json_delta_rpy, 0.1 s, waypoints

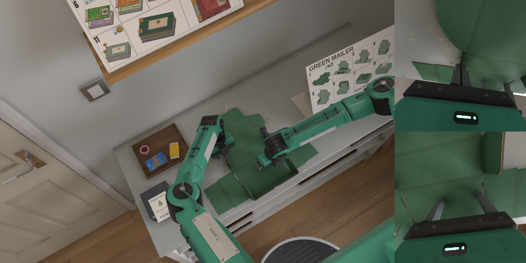R 539 -65 16, 13 0 -99, 3 -100 0, 84. L 626 87 36, -40 0 -91, 3 -100 -1, 2. Base. Camera 182 282 1186, 48 -12 -87, -47 -87 -14

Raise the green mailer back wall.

{"right": {"position": {"x": -0.8, "y": -0.6, "z": -10.2}, "rotation": {"roll": 0.1, "pitch": 0.0, "yaw": 0.0}}, "left": {"position": {"x": -5.2, "y": 0.9, "z": 4.1}, "rotation": {"roll": -0.1, "pitch": -7.8, "yaw": 0.0}, "grip": 0.00}, "base": {"forward": -0.2, "left": -0.1, "turn_left": 0.0}}
